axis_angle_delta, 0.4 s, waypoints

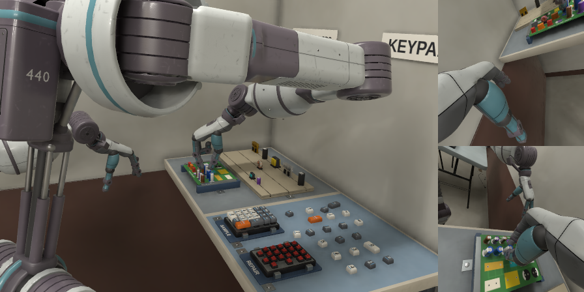R 556 69 64, -1 2 -100, -41 91 2, 2, tips 22 42 153, 24 72 155, 8 56 78. L 425 338 -14, 5 2 -100, -100 2 -5, 119, tips 21 14 152, 30 -130 154, 6 -130 154. Base. Camera -410 -621 528, 79 52 -32, 56 -83 2

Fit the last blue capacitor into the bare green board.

right position: 0.0 0.0 -0.4; gripper: 0.0; thumb: 0.1 0.9 -0.2; index: 0.2 -0.9 -0.3; middle: 0.0 -0.1 0.1
left position: 0.0 0.0 0.0; index: 0.0 0.0 0.0; middle: 0.0 0.0 0.0
